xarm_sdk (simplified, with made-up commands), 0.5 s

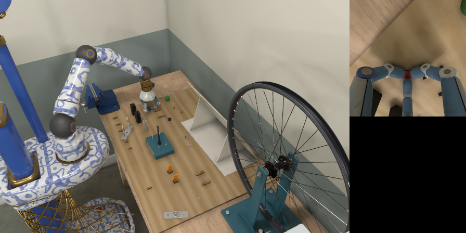R 522 204 11, 0 -1 -100, 34 -94 1, 15, tips 0 -16 132, 13 7 132, -13 7 132. Base. Camera 127 -1099 1140, 29 69 -66, 90 -42 -4
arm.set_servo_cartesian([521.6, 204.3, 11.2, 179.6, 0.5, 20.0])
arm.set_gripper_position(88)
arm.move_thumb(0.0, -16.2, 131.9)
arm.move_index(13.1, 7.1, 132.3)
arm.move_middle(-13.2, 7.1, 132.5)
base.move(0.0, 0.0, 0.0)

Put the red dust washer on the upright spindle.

arm.set_servo_cartesian([512.7, 166.9, 61.3, 179.5, 0.3, 16.5])
arm.set_gripper_position(0)
arm.move_thumb(0.0, -13.5, 130.1)
arm.move_index(8.2, 4.4, 129.1)
arm.move_middle(-8.1, 4.6, 129.3)
base.move(0.0, 0.1, 0.0)
